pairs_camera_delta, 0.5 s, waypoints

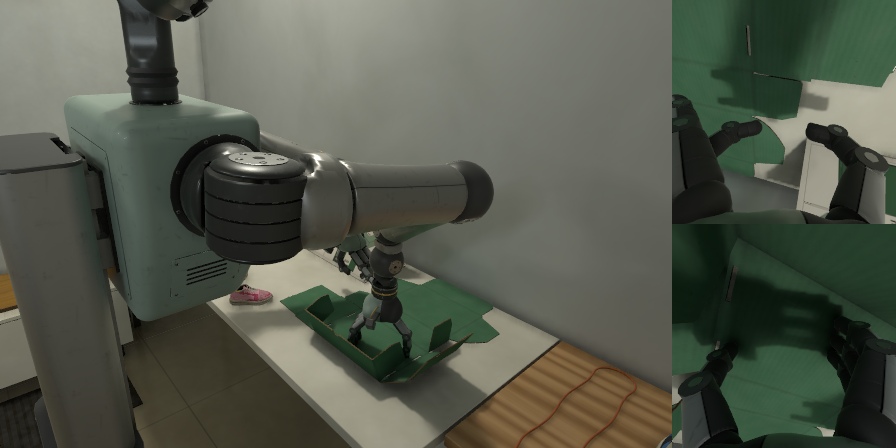R 107 294 1093, -3 92 39, -94 -16 31, 109, tips 0 -64 144, 23 63 146, 0 62 146, -23 61 146. L 57 152 1312, 17 95 26, -64 -9 76, 45, tips 0 32 129, 23 -101 131, 0 -31 130, -23 -101 130. Base. Camera 702, 2 -93 -38

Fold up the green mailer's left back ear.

R: position x=-1 y=+14 z=+1 rotation rx=-0.6 ry=+0.2 rz=-0.2 grip=-15 thumb thumb_x=+0 thumb_y=+6 thumb_z=+2 index index_x=+0 index_y=-3 index_z=+1 middle middle_x=+0 middle_y=-3 middle_z=+1 ring ring_x=+0 ring_y=-3 ring_z=+1 | L: position x=+0 y=+63 z=+16 rotation rx=+0.7 ry=+1.7 rz=+0.3 grip=+1 thumb thumb_x=+0 thumb_y=+0 thumb_z=+0 index index_x=+0 index_y=-3 index_z=-3 middle middle_x=+0 middle_y=+0 middle_z=+0 ring ring_x=+0 ring_y=-2 ring_z=-2 | base forward=+0 left=+0 turn_left=+0.0
